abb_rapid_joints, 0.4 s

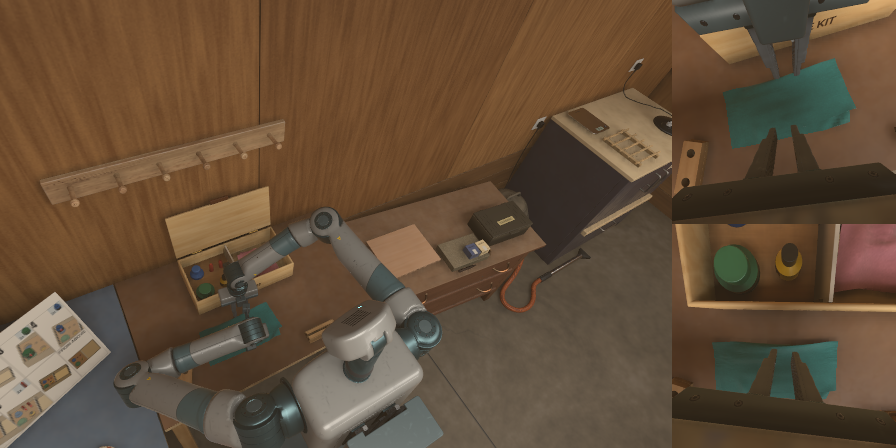R joints 95 -2 -120 87 -83 61 -86, 551 99 62, 0 0 -100, -13 -99 0, 26. L joints 56 36 -84 139 43 -102 88, 436 133 62, 30 -1 -95, -12 -99 -3, 26. Torso joints 750. Base. Camera -151 355 1537, 47 -42 -77, -51 -85 14
T_ROB_R: MoveAbsJ [94.9,-2.3,-119.7,87.4,-83.0,60.7,-85.9], vmax, fine, tool0;
T_ROB_R: g_MoveTo 26.5;
T_ROB_L: MoveAbsJ [56.2,36.4,-84.1,139.1,42.9,-102.1,87.8], vmax, fine, tool0;
T_ROB_L: g_MoveTo 26.3;
Set_torso [749.6];
Set_base [0.0,0.0,0.0];

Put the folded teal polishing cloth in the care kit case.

T_ROB_R: MoveAbsJ [94.2,-4.1,-119.0,86.1,-83.4,60.8,-92.2], vmax, fine, tool0;
T_ROB_L: MoveAbsJ [54.7,33.6,-84.1,139.2,40.6,-104.9,95.9], vmax, fine, tool0;
